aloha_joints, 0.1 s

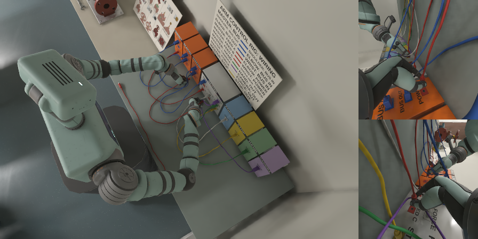R joints 42 25 -62 80 32 -27 -30, 532 8 869, 76 3 -65, -4 100 0, 2, tips 12 29 105, 13 49 105, 6 38 53. L joints 19 26 -20 87 76 -52 -85, 528 164 870, 71 -2 -70, 3 100 0, 3, tips 13 -27 104, 13 -48 105, 6 -38 53. Torso joints 347. Base. Camera 182 -370 2058, 16 28 -95, 88 -48 1
[0.331, 0.460, -0.350, 1.514, 1.320, -0.916, -1.476, 0.03, 0.013, -0.027, 0.104, 0.013, -0.048, 0.105, 0.006, -0.038, 0.053, 0.738, 0.435, -1.079, 1.400, 0.557, -0.478, -0.519, 0.03, 0.012, 0.029, 0.105, 0.013, 0.049, 0.105, 0.006, 0.038, 0.053, 0.347, 0.000, 0.000, 0.000]

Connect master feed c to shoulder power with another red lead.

[0.354, 0.449, -0.354, 1.461, 1.345, -0.901, -1.520, 0.00, 0.014, -0.034, 0.102, 0.015, -0.041, 0.103, 0.006, -0.038, 0.053, 0.762, 0.426, -1.099, 1.356, 0.576, -0.445, -0.534, 0.00, 0.013, 0.040, 0.101, 0.015, 0.039, 0.101, 0.006, 0.038, 0.052, 0.347, 0.000, 0.000, 0.000]
